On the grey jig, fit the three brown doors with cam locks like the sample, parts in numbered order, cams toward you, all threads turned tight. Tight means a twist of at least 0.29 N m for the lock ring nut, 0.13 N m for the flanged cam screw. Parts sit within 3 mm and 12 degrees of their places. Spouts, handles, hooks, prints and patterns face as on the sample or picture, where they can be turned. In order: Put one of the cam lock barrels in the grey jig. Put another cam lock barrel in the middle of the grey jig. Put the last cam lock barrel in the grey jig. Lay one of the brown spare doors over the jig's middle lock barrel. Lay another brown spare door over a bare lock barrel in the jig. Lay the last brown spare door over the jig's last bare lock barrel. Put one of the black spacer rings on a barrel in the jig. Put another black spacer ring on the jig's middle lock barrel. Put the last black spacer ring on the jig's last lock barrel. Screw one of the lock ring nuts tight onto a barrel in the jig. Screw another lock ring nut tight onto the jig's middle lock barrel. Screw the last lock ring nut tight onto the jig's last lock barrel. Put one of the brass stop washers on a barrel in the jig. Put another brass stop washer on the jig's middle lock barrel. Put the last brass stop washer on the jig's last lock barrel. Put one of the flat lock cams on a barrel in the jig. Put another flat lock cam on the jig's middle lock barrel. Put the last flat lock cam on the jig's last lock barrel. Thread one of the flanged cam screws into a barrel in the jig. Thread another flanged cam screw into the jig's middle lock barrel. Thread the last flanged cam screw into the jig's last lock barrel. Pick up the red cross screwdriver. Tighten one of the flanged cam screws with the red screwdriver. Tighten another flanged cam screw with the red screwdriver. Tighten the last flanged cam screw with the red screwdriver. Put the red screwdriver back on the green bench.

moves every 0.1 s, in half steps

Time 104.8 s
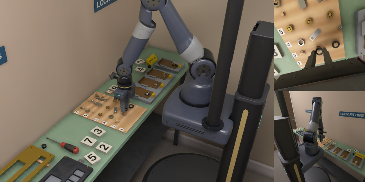C534 R492742572500600500549500587025e519605570

R532472544
R542482561
R551490574
R557496582
R558498584
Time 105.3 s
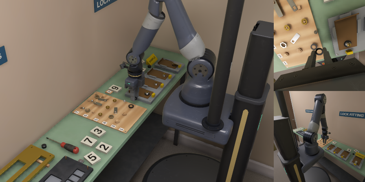C534 R504739590499600500549501587025e528600581

R555498583
R555500583
R558500587
R558500587
R556500585500500500500
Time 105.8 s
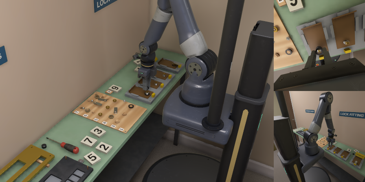C534 R519739613499600500549500587025e538599596

R553502580
R549502575
R542502566
R533506550
R523510535
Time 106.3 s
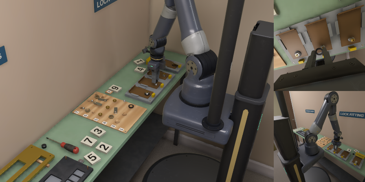C534 R531740630500600500549501587025e546601607

R514512522
R506508508
hold
hold
hold
R500502500
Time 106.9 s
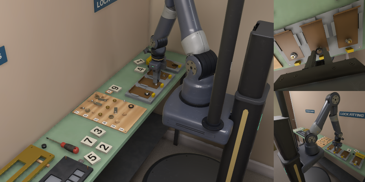C534 R532741632500600500549500587025e546602610

R500506500
R500510500
R500510500
R500510500
R500510500
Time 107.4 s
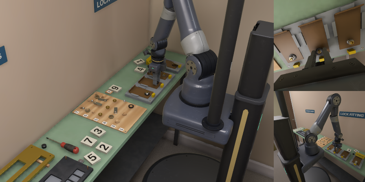C534 R532744632500600500549500587025e545604612

R500510500
R500510500
R502510499
R502510499
R502508499
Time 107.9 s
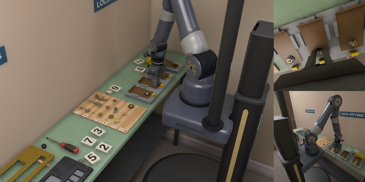C534 R532747632500600500549500587025e543606615

hold
R500500500
hold
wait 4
R500500500500500500510
hold
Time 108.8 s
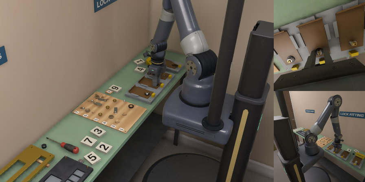C534 R532747632500600500549500587031e543606615

hold
hold
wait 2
R502486499
R500474497
R496468491
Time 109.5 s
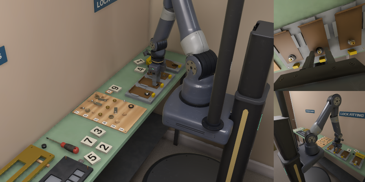C534 R532744632500600500549500587035e544604612

R486468481500498500503
R475476462
R463488445
R453496431
R448498424
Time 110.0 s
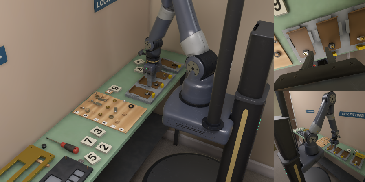C534 R523739620500600500548500588038e541600602

R447498420
R447498423
R447500423
R447500423
R448502424
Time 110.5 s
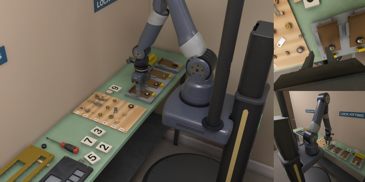C534 R509739599500600500548500588038e532599588

R450506430
R459512443
R470516455
R481520474500502500500
R492520489
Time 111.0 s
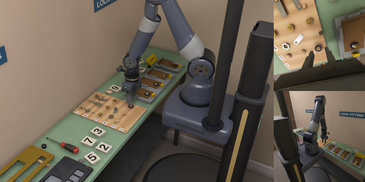C534 R499742585500600500549500587038e523603579

R498512497
hold
hold
hold
hold
R501508502
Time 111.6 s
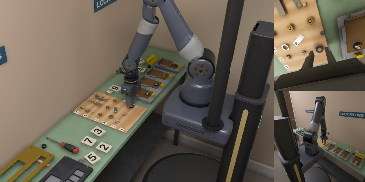C534 R499744584500600500549500587038e521604579

R501518502
R501518502
R501512502
R501506502
hold
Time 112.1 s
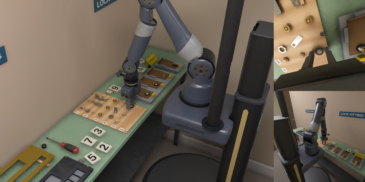C534 R499748584500600500549500587038e518607580

R502500499
R502500499500498500462
hold
hold
hold
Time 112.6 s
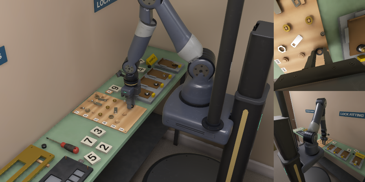C534 R499748584500600500548500588025e518607580

hold
hold
R501486502
R502472503
R509464513
R518464524
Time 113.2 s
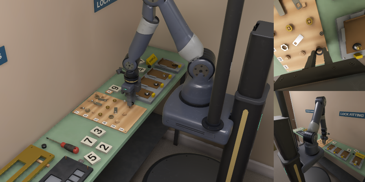C534 R499743585500600500548500588025e522603580

R530470542
R540480560
R547492572
R553496580500502500500
R555498583
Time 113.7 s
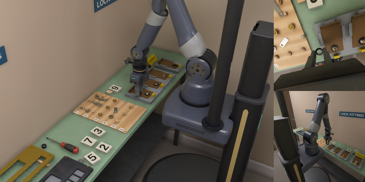C534 R510739602500600500548500587025e533599590

R556500585
R556500585
R555500586
R554500585
R555500583
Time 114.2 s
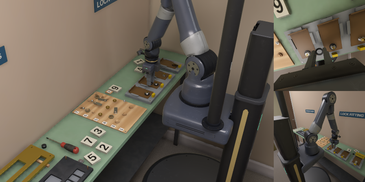C534 R525739625500600500549501587025e543600604

R555500583
R554500582
R550500580
R548502577500500500500
R541504564
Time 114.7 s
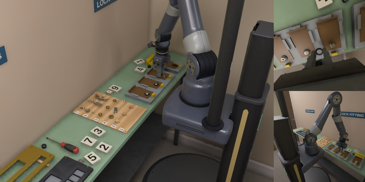C534 R539739646500600500549500587025e553603615

R533504550
R521508532
R512512521
R506508508
R501502502
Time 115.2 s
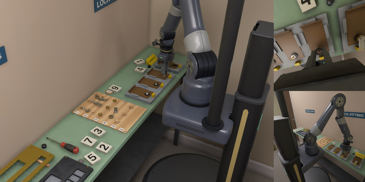C534 R544741655500600500549500587025e556606621

hold
hold
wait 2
R502504499
R502508499
R500510500
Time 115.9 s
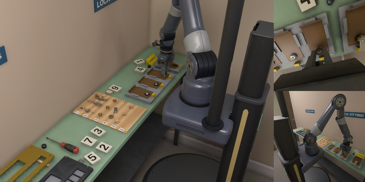C534 R544742655500600500549500587025e556606622

R500510500
R500510500
R502510499
R500510497
R500510497
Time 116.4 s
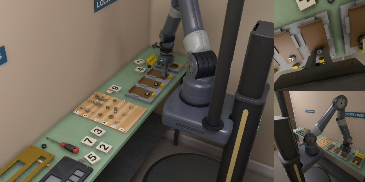C534 R544745655500600500549500587025e555608624

R500510500
R500510500
hold
R500500500
hold
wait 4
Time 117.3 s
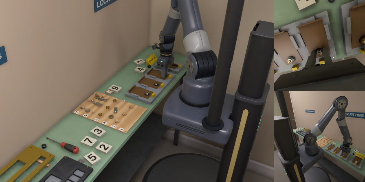C534 R544746655500600500549500587025e554609625

R502500499500500500510
hold
hold
hold
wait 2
R500484500
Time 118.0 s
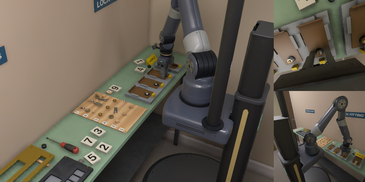C534 R544746655500600500549500587035e555609625

R498470497500498500500
R491466487500494500500
R481470474500488500497
R467478455500486500500
R453488435500486500500
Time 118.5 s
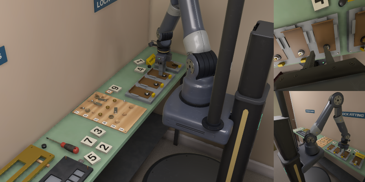C534 R539739647500600500541500591032e554604617

R442496423500484500500
R439498418500484500500
R435500414500486500500
R436500415498486501500
R435500414498484501500
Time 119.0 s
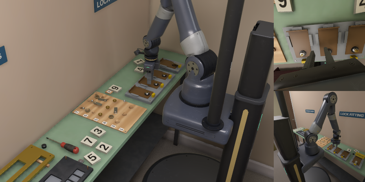C534 R522739625501600500528500596032e542601605

R436498415498486501500
R432498413498486501500
R435500414500486500500
R435500414500484500500
R434500415498484501500
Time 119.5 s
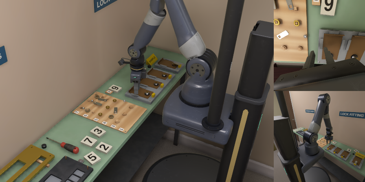C534 R504738601501600501514499599032e531600590

R434500415498486501500
R434500415498486501500
R434500415498486501500
R435500416498486501500
R438502421498486501500
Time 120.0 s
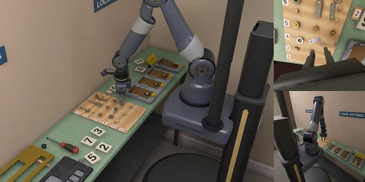C534 R486739578500600500500500600032e522603575

R442504426498484501500
R450512437498484501500
R463518452498486501500
R477522472498488501500
R491524487498492501500
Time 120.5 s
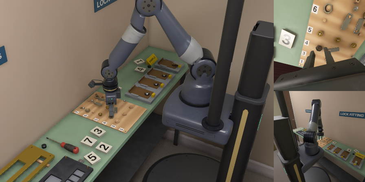C534 R476743564500600500487500599032e514609566

R498514497500496500500
hold
hold
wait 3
R504498502
hold
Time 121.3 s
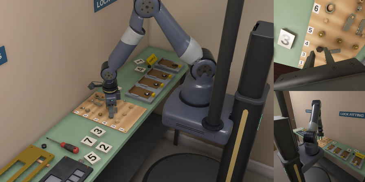C534 R476744564501600500486500599032e513610565

hold
hold
R501510502
R501520502
R501522502
R501516502
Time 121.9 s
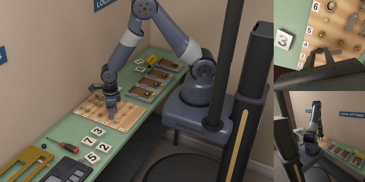C534 R476748564501600500486500599032e511612565

hold
R503502500
R503500500500500503468
hold
R501498502500500500500
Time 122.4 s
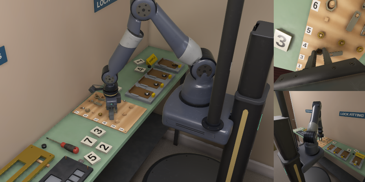C534 R476749564500600500486500599022e510613565

hold
hold
hold
R500486500
R503472500500498500500
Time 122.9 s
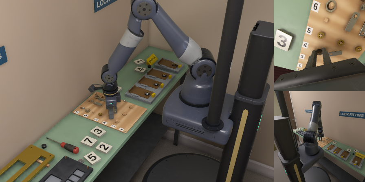C534 R475747564500600500486500599021e510612565

R511462509500486500500
R520456520500472500500
R536464536500454500500
R551474550500440500500
R563486563498426501500
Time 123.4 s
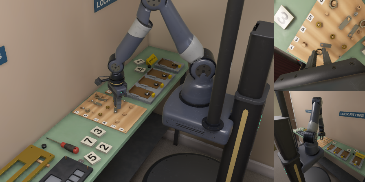C534 R484739573500600500450500586021e520604570

R569492571500420500500
R574498575500416500500
R574498575500414500500
R573500573500414500500
R571500572502416499500
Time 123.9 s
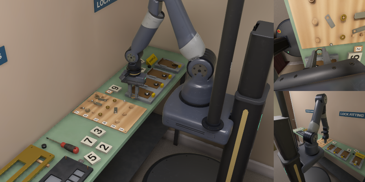C534 R504738593500600499403500525021e529600582

R569500571502414499500
R561500564500418500500
R554502555500428500500
R544504544500440500500
R529510531500458500500
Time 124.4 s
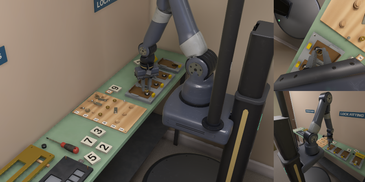C534 R518739608500600499408500462021e536599594

R514512517500474500500
R506508508503486500500
hold
R502500499500500500500
hold
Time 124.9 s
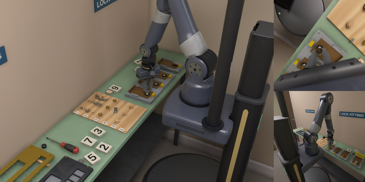C534 R519741610500600500411500454021e536600597

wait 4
R499500498
hold
hold
hold
R503502500
R501506502
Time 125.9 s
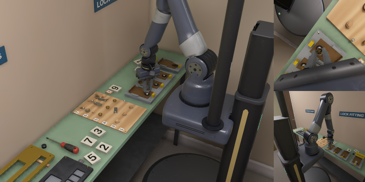C534 R519741609500600500411500454021e535600597

R501508502
R500508500
R500508500
R500508500
R500508500
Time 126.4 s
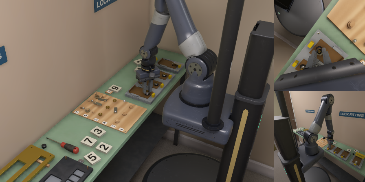C534 R519743609500600500411500454021e533602599

R500508500
R501508502
R503508500
R502506499
R500500500
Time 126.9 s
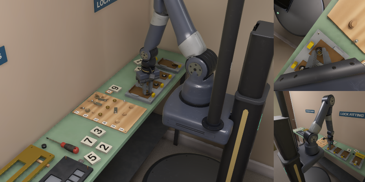C534 R519745610500600501411500454021e532603600

hold
hold
hold
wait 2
R502500499500544500500
R502502499500588500500
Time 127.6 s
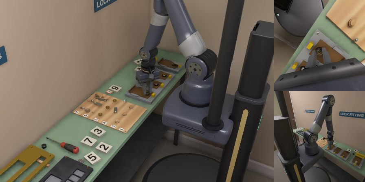C534 R519745610500600500406500465021e532603600

R502502499500604500500
R500502500500602500500
R500502500500606500500
R500502500500608500500
R500502500500606500500
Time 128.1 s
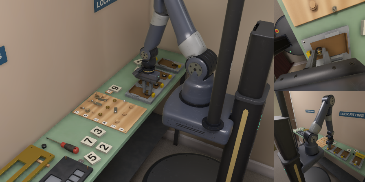C534 R519745610500600500419500558021e532603600

R500502500500606500500
R500502500500606500500
R500502500500606500500
R500502500500606500500
R500502500500606500500
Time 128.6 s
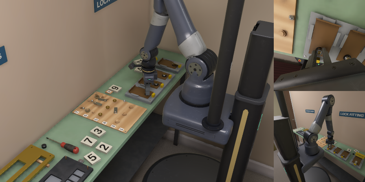C534 R519745609500600500504500600021e532604600

R500502500500604500500
R500502500500604500500
R500502500500604500500
R500502500500604500500
R500502500500606500500
